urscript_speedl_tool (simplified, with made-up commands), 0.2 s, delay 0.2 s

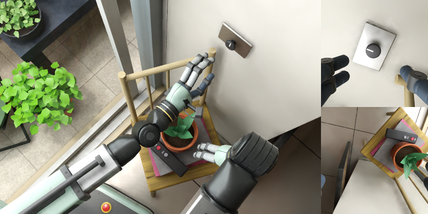R 159 744 55, 0 100 0, -88 0 48, 126, tips 0 -75 146, 12 74 147, -12 74 147. L 127 730 311, 69 0 73, 23 95 -22, 66, tips 0 42 146, 12 -41 146, -12 -41 147. Camera 1657, 0 96 27, 100 0 0

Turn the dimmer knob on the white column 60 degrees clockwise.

right: speedl(in_tool([0.000, 0.000, 0.000, 0.00, 0.00, 0.00]), a=5)
right: rq_move(0)
right: set_thumb([0.000, 0.000, 0.000])
right: set_index([0.000, 0.000, 0.000])
right: set_middle([0.000, 0.000, 0.000])
left: speedl(in_tool([-0.002, 0.003, -0.029, 0.00, 0.00, 0.00]), a=5)
left: rq_move(121)
left: set_thumb([0.000, 0.000, 0.000])
left: set_index([0.000, 0.000, 0.000])
left: set_middle([0.000, 0.000, 0.000])
